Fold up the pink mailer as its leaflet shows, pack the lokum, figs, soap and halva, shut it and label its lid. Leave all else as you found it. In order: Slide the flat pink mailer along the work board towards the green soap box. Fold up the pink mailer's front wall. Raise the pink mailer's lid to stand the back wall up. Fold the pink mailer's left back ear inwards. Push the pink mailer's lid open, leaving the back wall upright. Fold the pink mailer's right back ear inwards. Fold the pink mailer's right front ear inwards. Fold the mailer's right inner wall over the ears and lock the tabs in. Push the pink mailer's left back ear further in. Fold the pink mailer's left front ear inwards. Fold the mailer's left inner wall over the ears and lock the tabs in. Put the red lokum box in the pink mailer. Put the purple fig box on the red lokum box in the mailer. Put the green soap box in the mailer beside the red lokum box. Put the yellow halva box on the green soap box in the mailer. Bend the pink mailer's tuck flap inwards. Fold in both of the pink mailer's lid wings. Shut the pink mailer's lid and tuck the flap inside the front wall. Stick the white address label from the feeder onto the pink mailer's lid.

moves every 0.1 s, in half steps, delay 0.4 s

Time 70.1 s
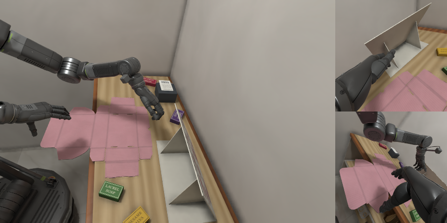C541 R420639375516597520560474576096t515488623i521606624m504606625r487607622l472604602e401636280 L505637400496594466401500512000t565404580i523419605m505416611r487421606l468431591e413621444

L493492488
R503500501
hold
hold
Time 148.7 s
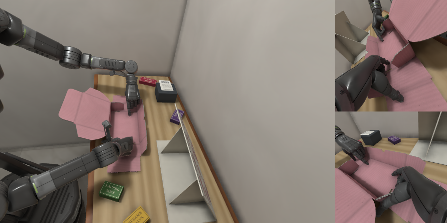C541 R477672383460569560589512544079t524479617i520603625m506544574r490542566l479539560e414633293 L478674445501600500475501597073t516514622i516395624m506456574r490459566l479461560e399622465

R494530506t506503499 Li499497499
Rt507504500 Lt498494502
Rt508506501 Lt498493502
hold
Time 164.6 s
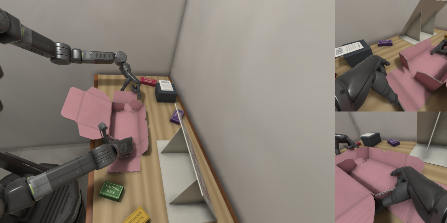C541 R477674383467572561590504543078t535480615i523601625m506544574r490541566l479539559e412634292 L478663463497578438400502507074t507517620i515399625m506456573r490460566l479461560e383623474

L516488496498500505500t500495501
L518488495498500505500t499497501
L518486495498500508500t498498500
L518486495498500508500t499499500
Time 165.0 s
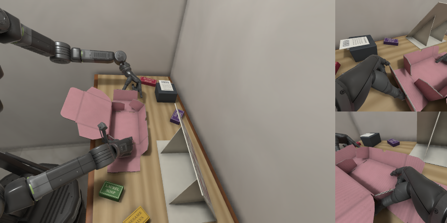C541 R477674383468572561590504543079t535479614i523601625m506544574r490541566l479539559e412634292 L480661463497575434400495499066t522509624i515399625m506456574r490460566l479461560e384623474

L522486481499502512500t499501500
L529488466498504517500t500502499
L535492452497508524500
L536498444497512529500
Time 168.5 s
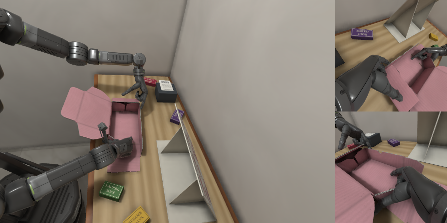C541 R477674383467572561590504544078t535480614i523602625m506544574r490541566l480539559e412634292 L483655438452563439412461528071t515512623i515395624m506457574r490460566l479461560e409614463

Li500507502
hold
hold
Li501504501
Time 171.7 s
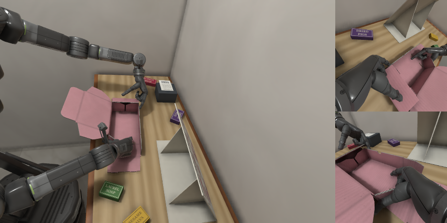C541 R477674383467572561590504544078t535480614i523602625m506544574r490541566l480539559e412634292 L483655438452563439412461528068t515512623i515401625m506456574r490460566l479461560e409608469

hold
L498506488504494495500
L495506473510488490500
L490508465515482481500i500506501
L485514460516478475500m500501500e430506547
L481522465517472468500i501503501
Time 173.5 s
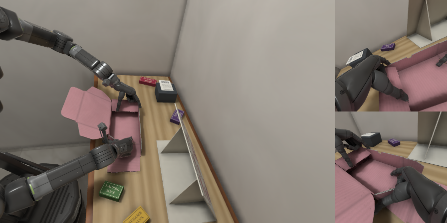C541 R477674383467572560590504544077t535481615i524602625m506544574r490541566l480539559e413634293 L481660433521597487404518479074t533518620i516401626m506457575r490460566l479461560e384614481

L494548531539506479500t465477509i500488497
R506504506498500501500 L507506508498500501500t461470510i500491498
L507508510495500503500t459466510
Rt500504502 Lt469470504
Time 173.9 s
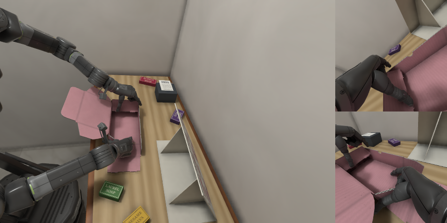C541 R477674383467573560589504545077t535482615i524603625m506544574r490541566l480539559e413634293 L483657433531592523407534489081t539527614i515404626m506457575r490460566l479461560e388619475

Rt500504501 Lt483479500
R496506493t500504501 Lt489487499
Lt494496499
Lt496500499
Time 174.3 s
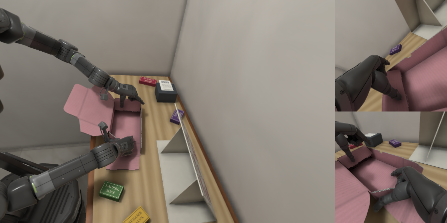C541 R478674385467573560589503545072t535486617i521603625m506544574r490541566l479539560e413634293 L483657434527594521406530486055t503497625i515397625m506457575r490460566l479461560e389620474

Lt503505500
Lt506507500
R500512496 Lt508509500
R500518496 Lt509511500
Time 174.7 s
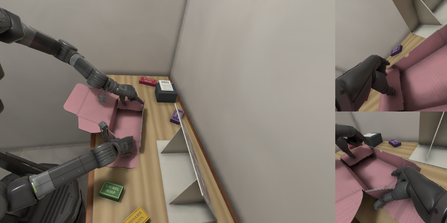C541 R478674384467573560589503545068t534491618i521603625m506544574r490541566l479539560e413634293 L483657433529593522406532488051t499494624i515398625m506457575r490460566l479461560e389620475

R497524495499500503500 Lt510513499
R497528495499500503500 Lt507512498
R495528496497500504500i496499500 Lt507510498
R495528496i496498500 Lt506508498
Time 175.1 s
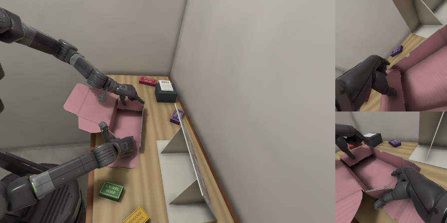C541 R478674384467573561589503545067t534491618i521602625m506544574r490541566l479539559e413634293 L484657434530593522406533488056t505499625i515398625m506457575r490460566l479461560e389620475

Lt506506498
hold
hold
Lt501500500
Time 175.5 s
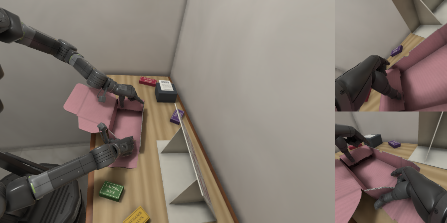C541 R478674384470573561590500544067t534491618i522601625m506544574r490541566l480539559e412635293 L483657434530593522406533488068t514510623i515398625m506457575r490460566l479461560e388620475

Lt500499500
L505504504496498500500t500497500
L507502512485490501500t500495501
L509502520474484503500t500493502
L512502526470482503500
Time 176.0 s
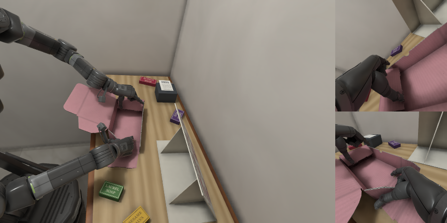C541 R478674384470573561590500544067t534491618i522601625m506544574r490541566l480539559e412635293 L483658434530593522406533488070t518513622i515398625m506457575r490460566l479461560e388620475

L512502526467480502500t499494501
L512502526464482501500e491490512
L511504524463486499500t497497500
L510504519463490495500
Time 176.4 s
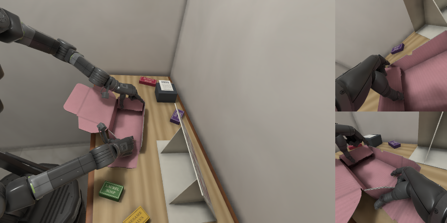C541 R478674384470573561590500544067t534491618i522601625m506544574r490541566l480539559e412635293 L484658437527596510408528475066t519509623i515398625m506457575r490460566l479461560e387619476

L506508515462494493500t496499500
L505508513461496491500t496499500
L506510515462498493500
L507514512463500499500
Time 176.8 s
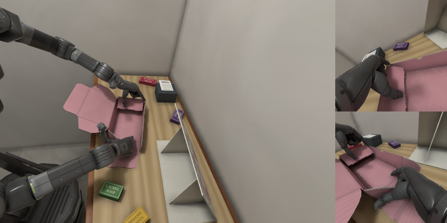C541 R478674384470573561590500544067t534491618i522601625m506544574r490541566l480539559e412635293 L486658441527595488411520458063t518505624i515397625m506457575r490460566l479461560e384618478

L507518510463502506500
L507524505464504513500
L510524501469508514500
L510520493483516511500i499504501
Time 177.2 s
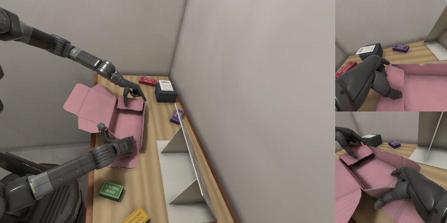C541 R478674384470573561590500544067t534491618i522602625m506544574r490541566l480539559e412635293 L486659442531587463413511453064t516506624i516396624m506457575r490460566l479461560e379616481

L509516486495522507500t497499500i500502501
L510508485502522504500
L509506486504518503500
L505506488503512501500i502503501m500499501
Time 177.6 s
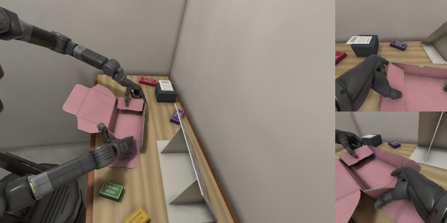C541 R478674384470573561590500544067t534491618i522601625m506544574r490541566l480539559e412635293 L487662442521580444410494457063t517505624i515397625m506457574r490460566l479461560e381613483

hold
L502504487t494499500i504503502
Li505504502
hold
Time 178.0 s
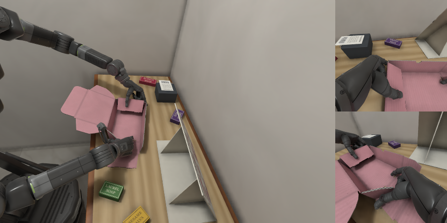C541 R478674384470573561590500544067t534491618i522601625m506544574r490541566l479539559e412635293 L488663442514581443406493466064t518506624i512396624m506457574r490460566l479461560e384612482

Li505505502
Lt493498499i505505502
L506504486508510498500i505506502m500501501
L509504484515518494500i505506503
L505504484520520491500t492498500
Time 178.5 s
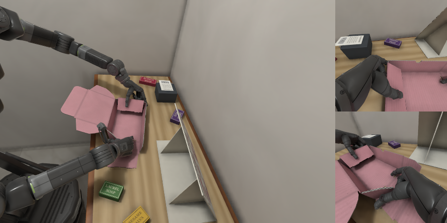C541 R478674384470573561590500544067t534491618i522601625m506544574r490541566l480539559e412635293 L488663441514581443406493466065t518506624i513396624m506456574r490460566l479461560e384612482

L494506485525516491500t490497500i506506503m500500502
L491508484528512494500t487497500
L495512487533512498500t484497500
L498514488535512502500i508509504e513500495
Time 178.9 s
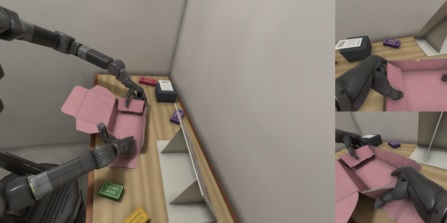C541 R478674384470573561590500544067t534491618i522602625m506544574r490541566l480539559e412635293 L489664442513586450404499472065t522507623i513396624m506457574r490460566l479461560e385612482

L496516488537512501500t481497500e514500492
L497520490538512500500t480497500i508509504
L498522492539512501500t479497500i509509503
L497524495540510503500
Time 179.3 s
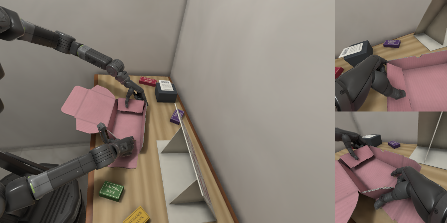C541 R478674384470573561590500544067t534491618i522601625m506544574r490541566l480539559e412635293 L488664443511593465403502474066t528507623i513395624m506456575r490460566l479461560e386611482

L497526495540508503500t475495500i509509503m501500500
L496528497539508501500t472494501m501500499
L495530498538508500500t469493501
L493530499530510500500t467491501
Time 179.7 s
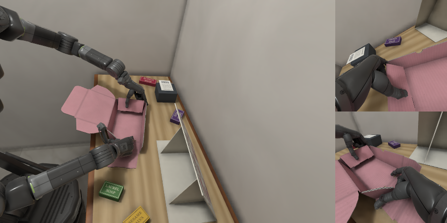C541 R478674384470573561590500544067t534491618i522602625m506544574r490541566l480539559e412634293 L489664444507599486403503475067t533509622i514397624m506456575r490460566l479461560e391612479

L493532499520512499500t465490501i508505502m499500500
Lt464490501i508504502
Li508503501
Lt464490500i508502501
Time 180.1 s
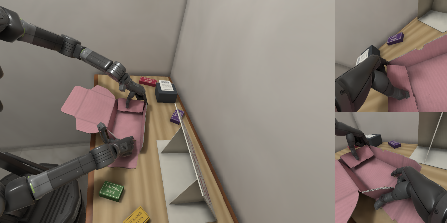C541 R478674384470573561590500544067t534491618i522602625m506544574r490541566l480539559e412634293 L489663444503600504404504473068t535512621i515401626m507456574r490460566l479461560e396613475

Lt464491500i508502501
Li508501501
L492530502507514496500
L496526502497508495500i508500501
L501520502486500494500t464491499
R496526497 L504514500478496493500i508500500
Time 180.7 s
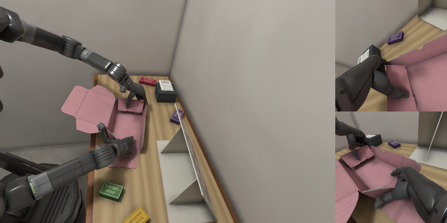C541 R478674384470573561590500544067t534491618i522602625m506544574r490541566l480539559e412634293 L489663444503600505404504472068t534511622i515400626m506456574r490460566l479461560e396613475

L506508499474494494500i506499500
L508504498471496493500t472490498i505498500
L507502496469502489500t475489497i505497499
L504502495469510485500t479490498
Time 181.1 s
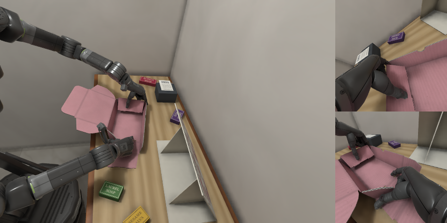C541 R478674384470573561590500544067t534491618i522602625m506544574r490541566l480539559e412634293 L489663444504600494406502465068t526512623i517400626m506456573r490460566l479461560e394614475

L500502496470518482500t483491499i504497499m500501502e464490526
L495504496474520482500t486491500i501498500
L488506495478518485500i499501500m501501503
L481510494489514492500t489493499i497501500
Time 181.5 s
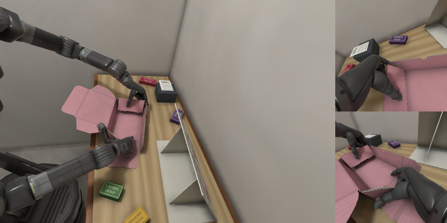C541 R478674384470573561590500544067t534491618i522602625m506544574r490541566l480539559e412634293 L490663442510595472409498459068t512511622i520399626m506456573r490460566l479461560e389615478

L479514495499518498500t491495499i497503501
L485518492510528501500t493498499i497505502
L492520493516536500500t493500498i497509503
L495522491519538501500t493502498i498512504
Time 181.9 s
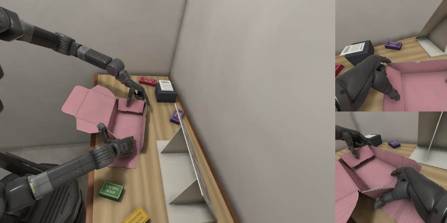C541 R478674384470573561590500544067t534491618i522602625m506544574r490541566l480539559e412635293 L489661440517586453405502469064t508505624i522393624m507457574r490460566l479461560e384613482

L495524491517534502500t492502498i497514504m499500501
Lt492502498i498515505m499499501
Lt494503498i499516505
Li501517505
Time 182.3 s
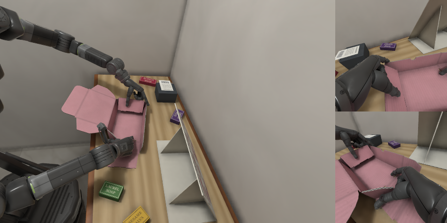C541 R478674384470573561590500544067t534491618i522602625m506544574r490541566l480539559e412635293 L488661440510589456401505486063t515501625i517389622m507457575r490460566l479461560e386610483

Lt497504499m500500499
Lt494503499m500500499
Lt495503499i500505501
Lt492502499i500504501
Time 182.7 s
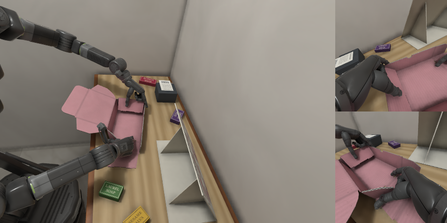C541 R478674384470573561590500544067t534491618i522602625m506544574r490541566l480539559e412635293 L488661439506591460400505496058t518501625i514400625m506457576r490460566l479461560e387610482

Lt494501499i500503501
Lt494502499i501503501
Li501503500m500500499
Li501503500
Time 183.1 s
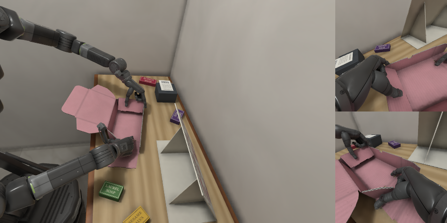C541 R478674384470573561590500544067t534491618i522602625m506544574r490541566l480539559e412635293 L488661439506592460400506497059t519503624i514402626m506456575r490460566l479461560e387610482

Lt493501499
hold
Li501503501
L496518502502502504500i501505502m501501500
Lt493501500i501506502
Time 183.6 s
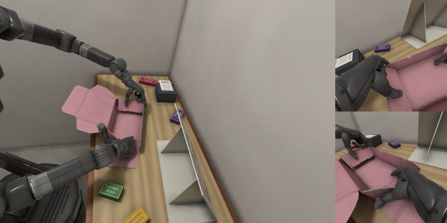C541 R478674384470573561590500544067t534491618i522602625m506544574r490541566l480539559e412635293 L488662439506592460400505497059t518503624i515401625m506456574r490460566l479461560e387610482

Lt492501500i500507502
Li500508502
Li501508502
Li501509502
Lt492501499
Lt491501499
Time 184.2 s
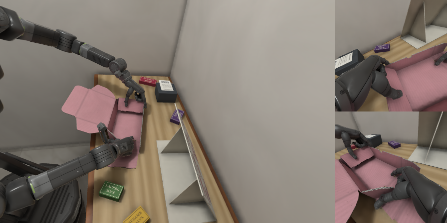C541 R478674384470573561590500544067t534491618i522602625m506544574r490541566l480539559e412635293 L488662438506592461400505498059t518503624i515401626m506457574r490460566l479461560e388610482

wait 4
Lt491500500
Lt490500499m499500500
hold
Lt490500499
hold
Lm500500501
Lt489500499
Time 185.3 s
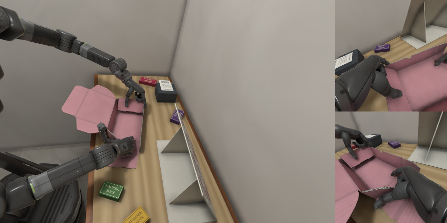C541 R478674384470573561590500544067t534491618i522602625m506544574r490541566l480539559e412635293 L488662438506592460400505497059t517503624i516402626m506457574r490460566l479461560e387610482

Lm501500501
Lm501499501
hold
Lt489500499
Lt489500499
Li500509501
Lt488500499
hold
Li500508502
Lt488500499i500509502
Li501509502m500500499
hold
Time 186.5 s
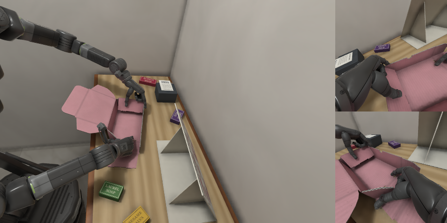C541 R478674384470573561590500544067t534491618i522602625m506544574r490541566l480539559e412635293 L488662438506592460400505497058t516503624i515403626m506456575r490460566l479461560e387610482

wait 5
Lm500500501
hold
hold
Lt487500499
hold
hold
Lt487500498
hold
hold
hold
Li501509502
hold
hold
hold
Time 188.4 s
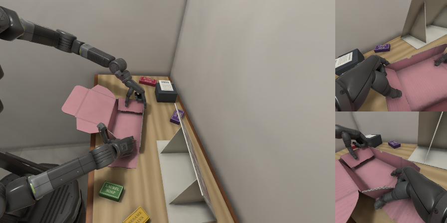C541 R478674384470573561590500544067t534491618i522602625m506544574r490541566l480539559e412635293 L488662438506591460400505497059t516503624i515402626m506457575r490460566l479461560e388610482

L491518509496494500500
L490516515486482496500m499500500
L489516517483476493500t488499499m500500499
L489518522483474493500
L490524524481478503500t493499499
L494530519483488516500t495499499i498508501
L497532511498500522500t496499499m500500502
